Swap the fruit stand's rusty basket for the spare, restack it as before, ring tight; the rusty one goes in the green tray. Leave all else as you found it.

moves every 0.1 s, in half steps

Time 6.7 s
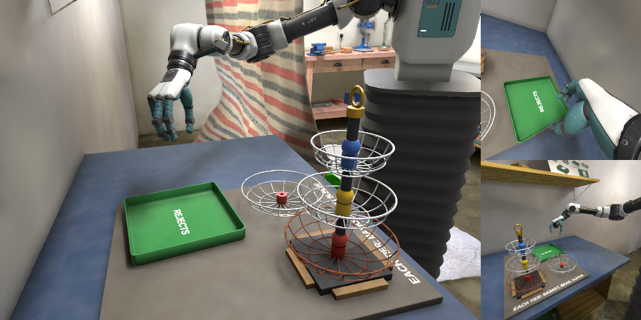C524 R465557423510598485452491413050t515514624i524578626m506580625r490540566l479539560e513520526

R537444413483526501500t500510500i500495500m500493500
R536440415485528501500t500502500i500495500m500495500
R537434417487532502500t500503500i500498500m500497500
R543428419487534500500t500501500i500498500m500498500
R545424424488536498500t501510499i499495499m500495499r500500498l500500498
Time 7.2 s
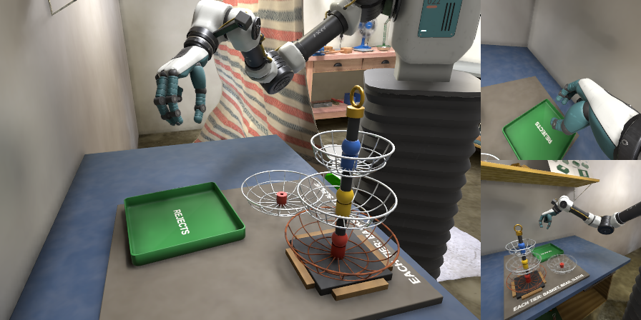C524 R474542401505596471431482429036t515520624i524571626m506572625r490540566l479539560e523538500

R552424429489536496500t500502500i500499500m500499500r500500499l500500499
R557424434491538495500i500501500l500500501
R566426439494538494500r500500501l500500501
R575430444497540491500
R586438450502538488500
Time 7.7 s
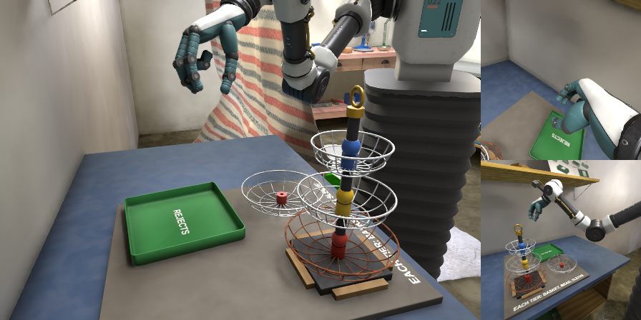C524 R489524384500593464411484457034t515522624i524571625m506571625r490540566l478539560e542538467

R590444456506536487500
R597452460510532489500
R605458462514530490500
R610466466516528490500
R613472469520526492500
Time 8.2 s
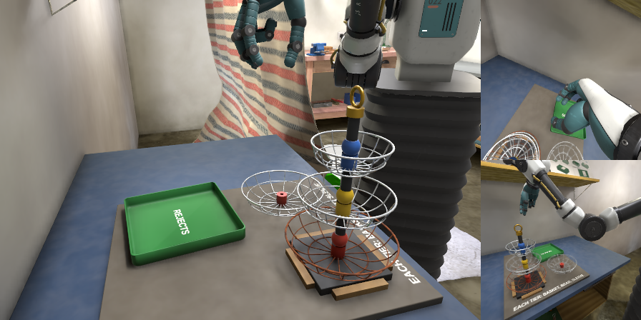C524 R514514374502596474402496481034t515522624i524571625m506571625r490540566l478539560e565526444

R614482474525522495500
R615488476528518498500
R605496481527514502500
R591502485522512503500
R566506492518508502500
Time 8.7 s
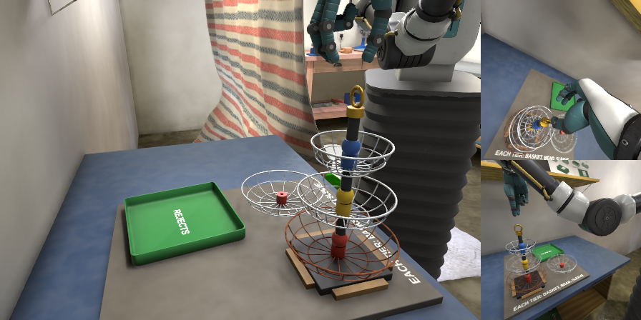C524 R539512369500600494400499494034t515522624i524571625m506571625r490540566l478539560e585514435

R543504497512504502500
R520502502506502502500
R510500503
hold
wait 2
R502516507503500499500
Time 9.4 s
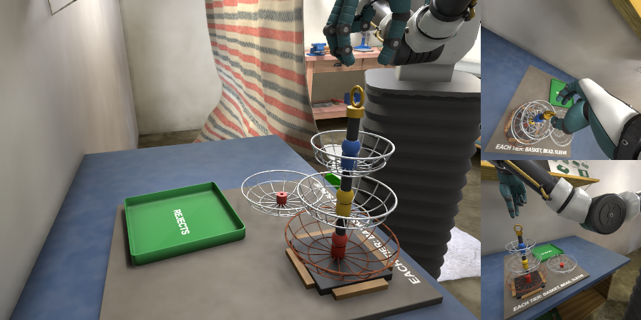C524 R542513369499600498400499496034t515522624i524571625m506571625r490540566l478539560e588512434

R499536508
R499552508
R500556506
R502554507
R503550505t500506500i500495500m500495500
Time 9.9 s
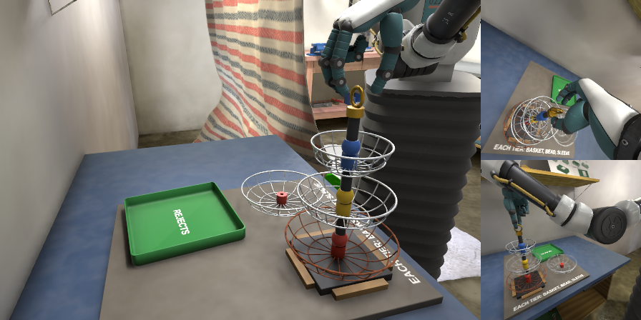C524 R542525369500600499400500496034t515522624i524571625m506571625r490540566l478539560e589520437

R503538503
R503526503i500495500m500495500
Rt500505500i500495500m500495500
Rt499500500i500495500m500495500
R503498503t500499500i500495500m500495500
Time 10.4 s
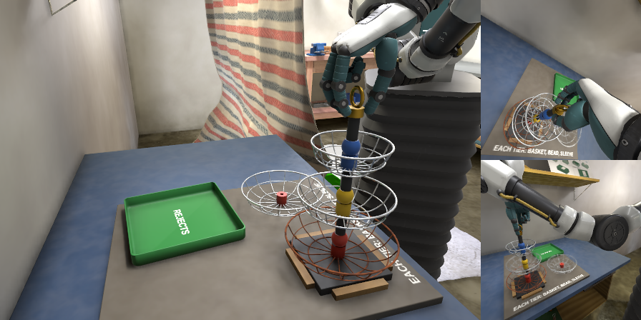C524 R542531370500600499400500496021t515528625i524563626m506564626r490540566l478539560e589524438

Ri500494500m500500499
Ri500494500
Rt500507499i500498499m500496499
Rt501515496i499495498m500492498r500500497l501500498
Rt501518495i498494497m500490497
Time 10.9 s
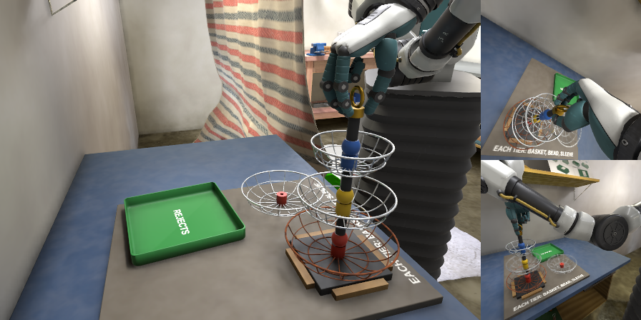C524 R541531369500600499400500496018t515529624i524560626m506563626r490540566l479539559e589524438

Rt501518494i498492497m500490496r500500497l501500497
Rm500489496r500500497
Rr500500497l501500497
Rr500500497
hold
Rr500501497l500500498
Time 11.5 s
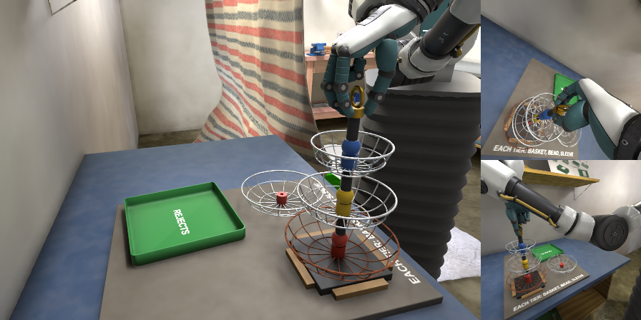C524 R542531369500600499400500496017t516530624i524560625m507563626r490540560l479539555e590524438

hold
R505496504500486500500
R505496504500460500500m499489495r500501498l500501498
R505496504500432500500
R505496504500414500500
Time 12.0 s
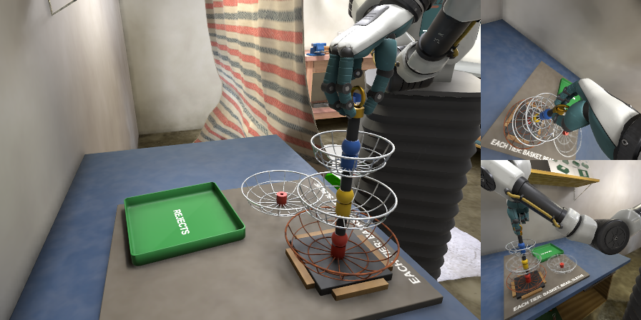C524 R542531369500600500404500472016t517530624i524560625m506562625r490541557l479540552e590528440

R505496504499404502500t499516495r499501499l500501499
R505496504499400502500
R503494503499398502500t499519494i499491497m499489495r499502499l500501500
R503494503500400500500t499518494i499492497l500501500
R503494503500400500500t499520493i498491497m499488495
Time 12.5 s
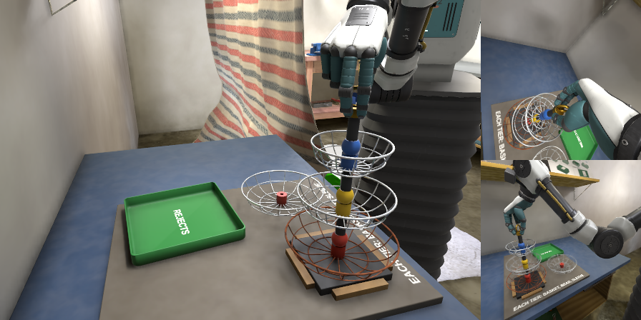C524 R542531370500600500457500410016t517529624i524559625m506562625r490543556l478542551e581535445

R503494503500400500500t499523492m500487494
R503494505498402499500t499525491i498491496
R503494505498406499500
R501494503498428499500t499513496i499495498m500494497
R501494503501460498500t500499500i500500501m499500500
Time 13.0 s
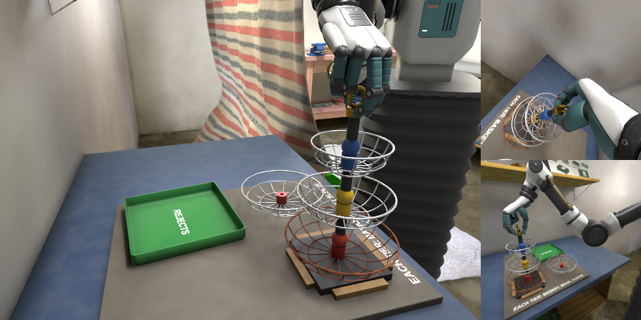C524 R542531370499600500533500406016t517529624i523559625m506561625r490543556l478542551e564532447

Rt500498500i500502500m499502500
Rt499496500i500504500m499504500
R503498503500502500500t499493500i500511500m500509500r500499502l500499501
Rt498493500i500511500r501497503l501498505
Rt498498500i500507500m501505500r500499505l500499503
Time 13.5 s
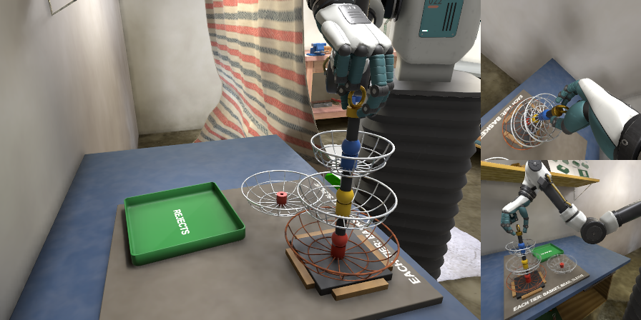C524 R542531370500600499538500408033t516521625i524569625m505570625r490542557l478541553e562531447

Rr500499503l501499505
R503498503t499492500i500511500m501511500r500501505l501499504
R504496501t500479500i500522500m500523500r500499505
R504494499t500478500i500522500m500523500r500499505l501499502
R507494498m500514500r500500502l500500502
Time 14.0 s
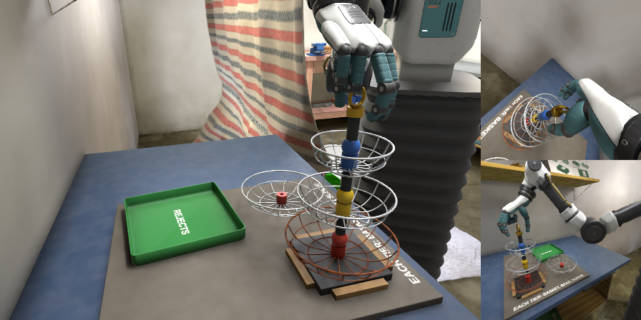C524 R542530369500600500538500408072t515504625i524591626m506591626r490540565l479539558e562530447

R507492498i500505500r500500501l500500501
R508490496
R506490494
R506492494
R506492496
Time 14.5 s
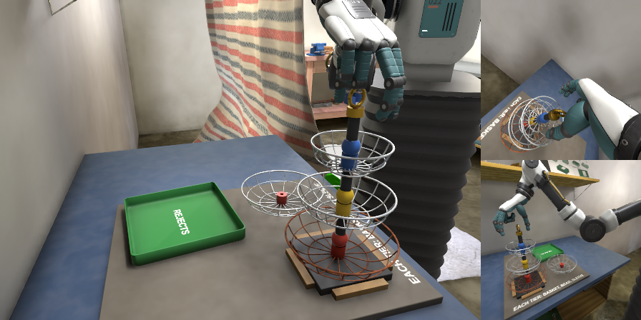C524 R543529367500600500538500408083t515498625i524596626m506596626r490540566l479539560e563528445

R508490496
R508490496
R508490494
R506492496
R505492497
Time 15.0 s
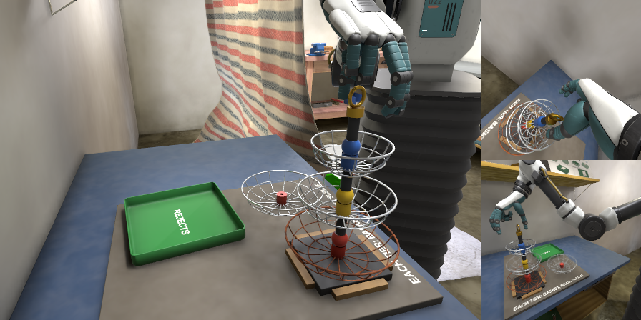C524 R544527365500600500538500408083t515498625i524596626m506596626r490540566l479539560e564526444

R504494499
hold
hold
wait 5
R506498506
hold
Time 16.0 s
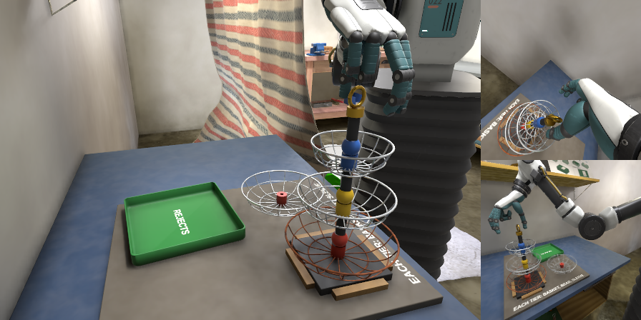C524 R544526365500600500538500408083t515498625i524596626m506596626r490540566l479539560e564525444

R506498506
hold
R505498504
hold
R504498501
R507500492
R506500483500502500500
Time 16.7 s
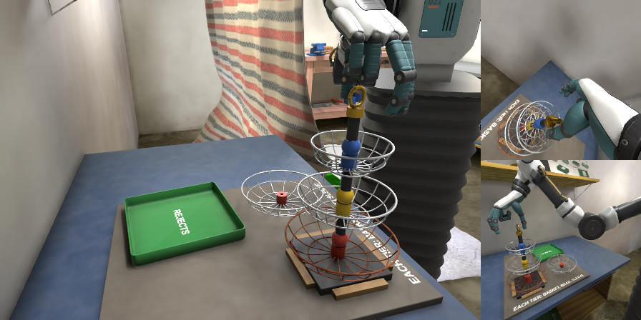C524 R544527364500600500538500407083t515498625i524596626m506596626r490540566l479539560e565525443

R492500474500510500500
R483498469499518502500
R486498466499524502500
R502496467500524500500
R521498475500524500500
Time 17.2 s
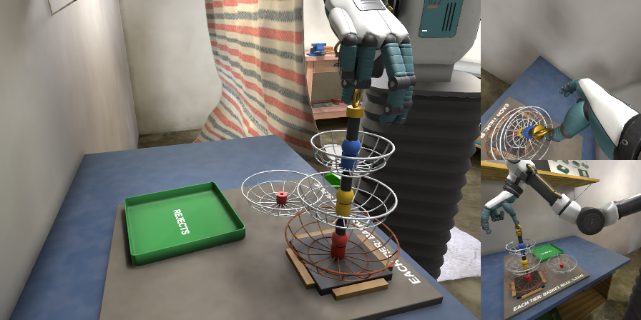C524 R541527356500600500522500403086t514495624i524596626m506596626r490540566l479539560e566519440

R532498487499524502500
R535498507497526501500t502504501
R529498526498526499500t504504501
R510498541500526500500
R490498545500524500500t504499500
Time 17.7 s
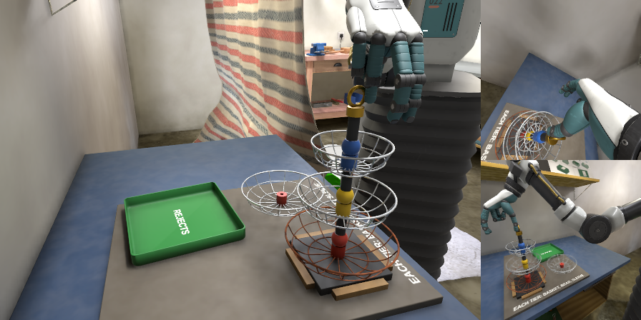C524 R546526359500600500501500400078t515503625i524596626m506596626r490540566l479539560e574525441

R467498538502524501500t502496499
R455500523502524501500t501495499
R451498501500524500500t499494499
R459498483500524500500t497496499
R476496469499524502500t496498500
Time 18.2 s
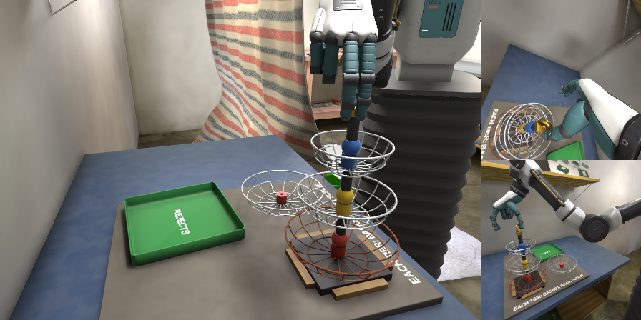C524 R535527360501600500480500402087t518494624i524596626m506596626r490540566l479539560e570525442

R497498465499524502500t495501500
R517496472499524502500t496504501
R530496485500524500500t499506501
R538498506500524500500t502506501
R534498524500524500500t505504501
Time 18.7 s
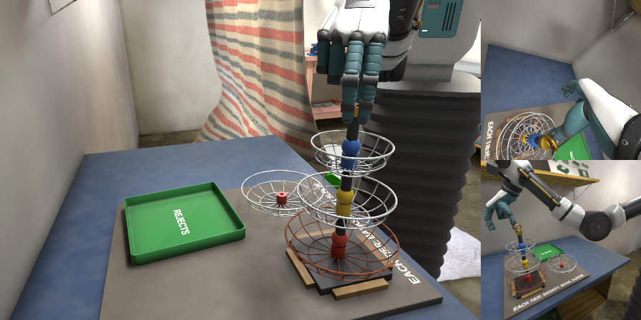C524 R538526356500600500461500408079t511501624i524596626m506596626r490540566l479539559e575522439

R520500542499524502500t505500500
R501498549499524502500t504497500
R479500546500524500500t501495499
R462498534500524500500t500495499
R453498516500524500500t498495499
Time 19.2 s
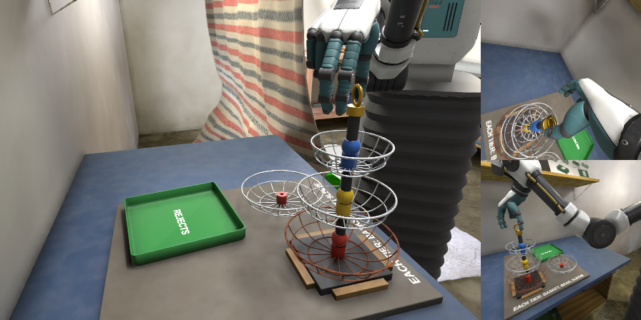C524 R535526364500600499442500418083t519498624i524596626m506596626r490540566l479539559e578528441

R457498497500524500500t496497500
R471496480500524500500t495499500
R488496471499524502500t496503501
R511498472499524502500t498505501
R529498482500524500500t501506501
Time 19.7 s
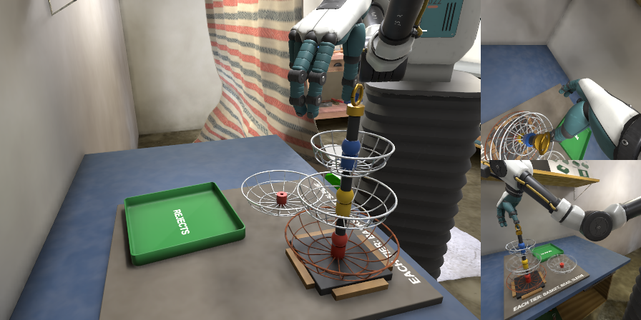C524 R530526359500600500427500432085t510496624i524596626m506596626r490540566l479539559e576522439

R540498500500524500500t503505501
R539498521500524500500t505502501
R529498539499524502500t505498500
R513498550500524500500t504496499
R492498552502524501500t501494499
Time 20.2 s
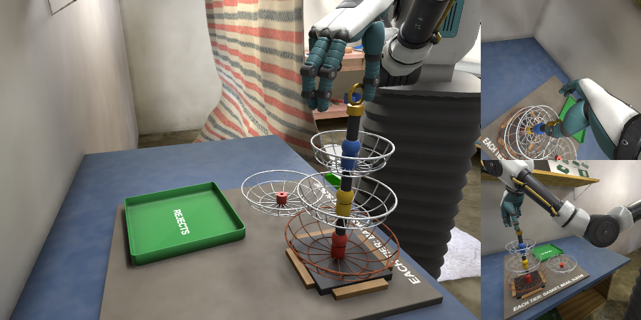C524 R535526365500600499414500449080t519501625i524596626m506596626r490540566l479539560e582524439

R473498544502524501500t499494499
R460498527502524501500t496496499
R457498509500524500500t496498499
R468498490500524500500t495501500
R484496478499524502500t497503501
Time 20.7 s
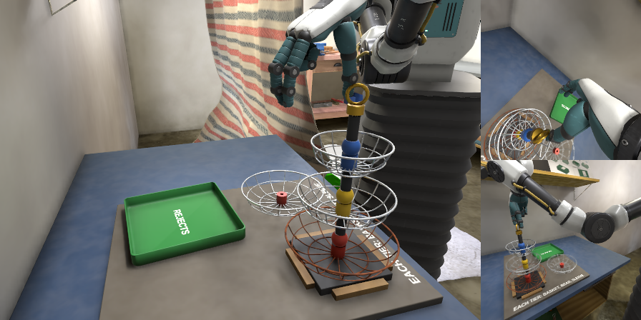C524 R526526368500600500405500468087t513494623i524596626m506596626r490540566l479539560e578523439

R506496475499522502500t499504501
R526498479499522502500
R540498494500524500500t504503501
R546498515500524500500t505500500
R538498533500524500500t505498500
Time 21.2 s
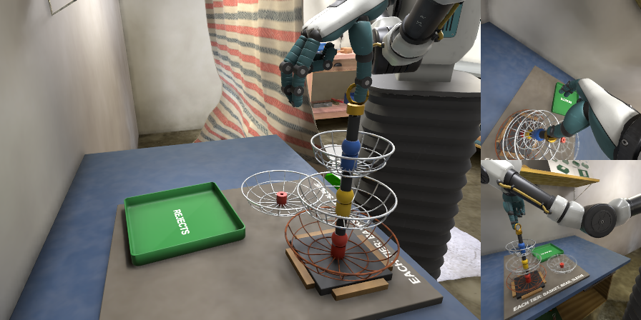C524 R531526366500600500401500488078t516503625i524596626m506596626r490540566l479539559e581517436

R526498544500522500500t502495499
R513498532t499495499
R505498516500504500500t497495499
Rt496496499
Rt495498500
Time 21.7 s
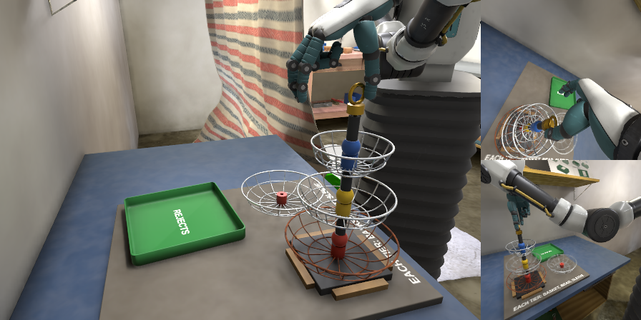C524 R533526370500600500400500496085t518496624i524596626m506596626r490540566l479539559e583520437

Rt495499500
R500498513t495501500
R492500525
R481500527t496502500
R470498520t496503500
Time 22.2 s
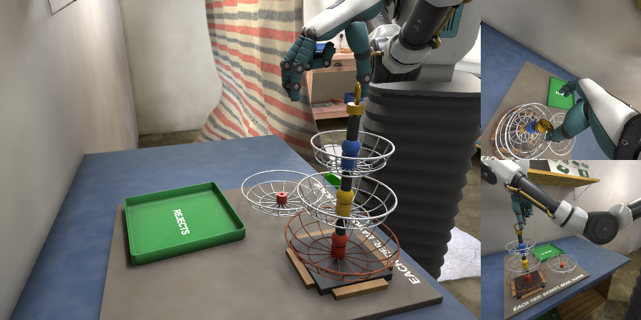C524 R531526373500600500400500496087t514494624i524596626m506596626r490540566l479539559e582522438

R468496502t498504501
R471496486t500505501
R486498472t502505501
R500498468t503505501
R520498471t504504501
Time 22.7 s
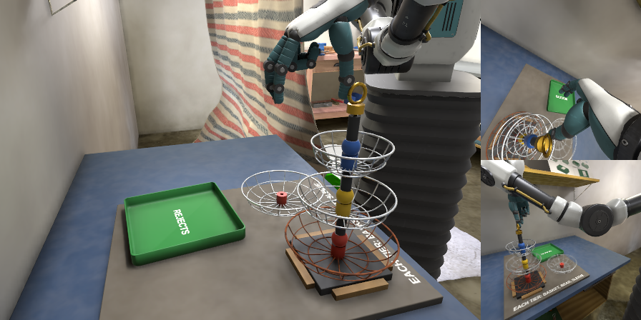C524 R525526368500600500400500495081t511500624i524596626m506596626r490540566l479539560e577517437

R534498479t505502501
R542498495t506499500
R543498510t506496500
R536498526t503494499
R521498538t500493499
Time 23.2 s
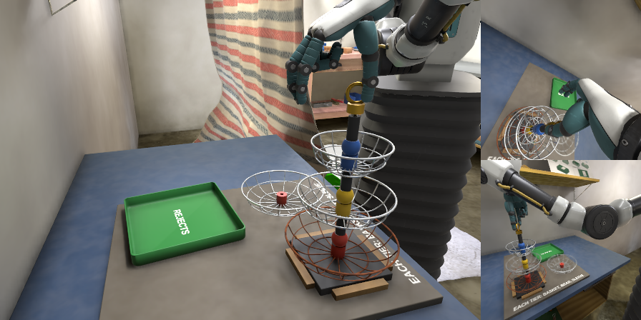C524 R533526368500600500400500496079t520501625i524596626m506596626r490540566l479539559e582518436

R500496540t497493499
R483498534t496495499
R481498521t497499500
R491498510t498501500
Rt499502500
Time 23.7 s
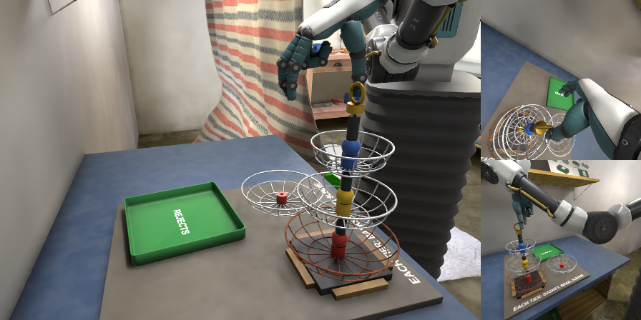C524 R530525373500600500400500495084t515496624i524596626m506596626r490540566l479539559e581522438

hold
R505498504
R506498506t500508500i500492500m500492500
R514500515t500513500i500489500m500488500
R528502517t500512500i500489500m500488500
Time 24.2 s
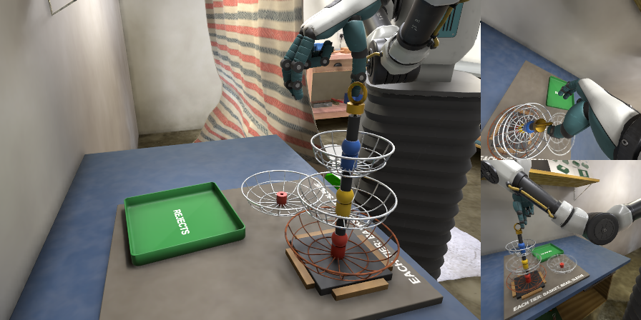C524 R531525375500600500400500496065t515507624i524587626m506586626r490540566l479539560e582523438

R547512498t500512500i500489500m500488500
R557520479t499511500i500488500m500488500
R550520474t499510500i500488500m500488500
R535514482t500509500i500487500m500487500
Rt500509500i500487500m500488500
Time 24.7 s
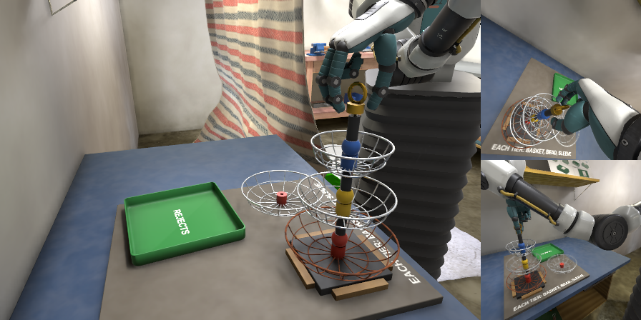C524 R542530370500600500400500495031t515522624i524568626m506568626r490540566l479539559e589524438

Rt500510500i500494500m500494500
Rt500504500m500498499
R503498503t501504499i500495499m500495499r500500499
Rt501510497i499492498m500492498r500500497l501500498
Rt501516495i499490497m500491497
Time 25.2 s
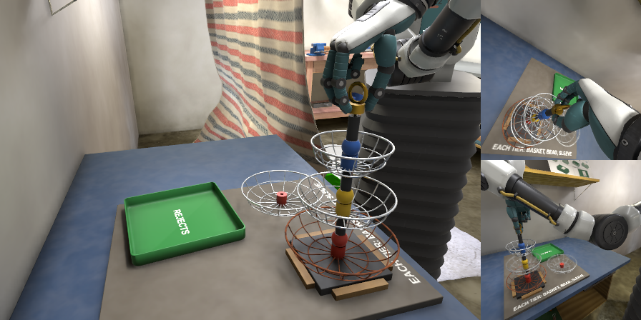C524 R541530370500600500400500496018t515528624i524562625m506560625r490540564l479539558e589523438

Rr500500497l501500497
Rt502516495i498490497m499492496r500500497
Rt502515496l501500497
R505496504500478500500r500500497
R505496504500450500500m500492497l500500498
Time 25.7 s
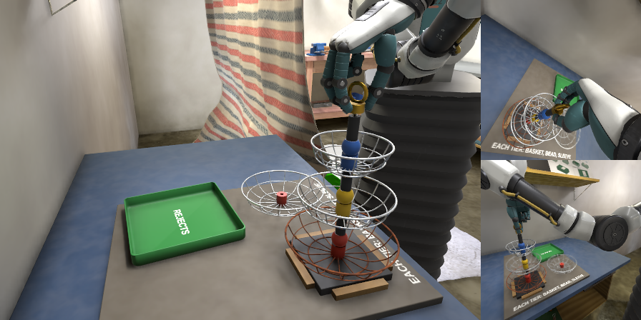C524 R541530370500600500401500487017t515529624i523562625m506560625r490540560l480539555e589524439

R503498503500424500500r500501497l500500498
R503498503499410502500
R505494504499428502500r500501498l500501498
R505490504
R505490504500490500500
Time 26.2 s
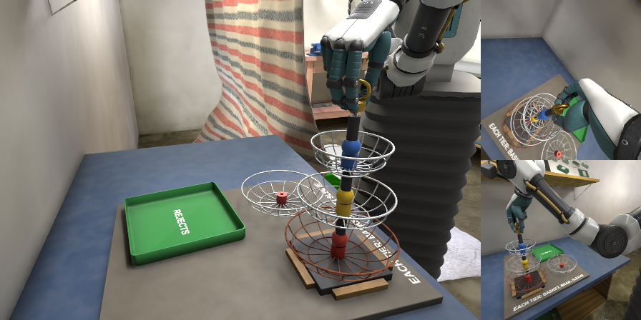C524 R541529370500600500421500439016t515529624i523561625m506559625r490541557l479540552e588532442

Rr499501499l500501499
hold
R501498503
Rr500502499l500501499
R503494503
